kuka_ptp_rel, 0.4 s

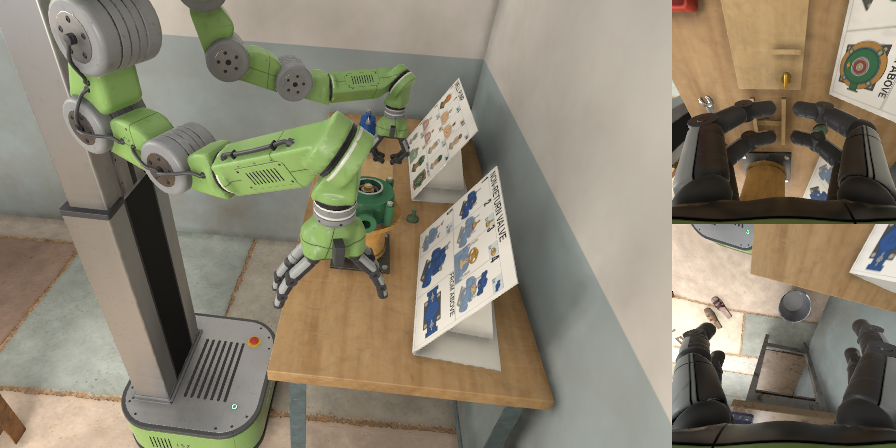R joints 24 -22 91 48 109 159 70, 445 -360 308, 0 -1 -100, 96 28 0, 126, tips 18 -82 142, 18 82 142, -18 82 142, -18 -82 142. L joints 22 13 42 36 145 114 -60, 545 378 126, -1 -5 -100, 100 0 -1, 15, tips 19 15 131, 18 -16 130, -18 -16 130, -18 15 131. Torso joints 828. Base. Camera 483 -854 836, -5 78 -62, 99 11 5

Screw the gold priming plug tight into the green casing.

R: PTP_REL {A1 0.05, A2 -0.04, A3 0.02, A4 0.03, A5 0.02, A6 -0.01, A7 -0.03}
L: PTP_REL {A1 0.47, A2 6.60, A3 -12.64, A4 -3.73, A5 7.26, A6 -13.25, A7 5.26}
L: GRIP(15.3)
